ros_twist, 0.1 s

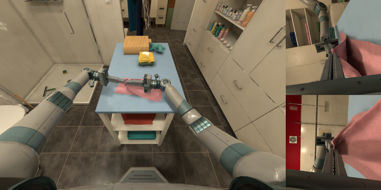R 701 106 98, 18 98 -6, -10 -5 -99, 3. L 711 142 98, -14 -98 -14, 2 14 -99, 3. Base. Head 0 50. Camera 134 1 638, 64 0 -77, 0 -100 0

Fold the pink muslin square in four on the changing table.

right_twist: {linear: {x: 0.002, y: -0.009, z: 0.004}, angular: {x: -0.04, y: 0.05, z: 0.00}}
right_gripper: {position: 0.013}
left_twist: {linear: {x: 0.000, y: 0.000, z: 0.000}, angular: {x: 0.00, y: 0.00, z: 0.00}}
left_gripper: {position: 0.000}
cmd_vel: {linear: {x: 0.000, y: 0.000}, angular: {z: 0.00}}
head: {pan: 0.00, tilt: 0.00}
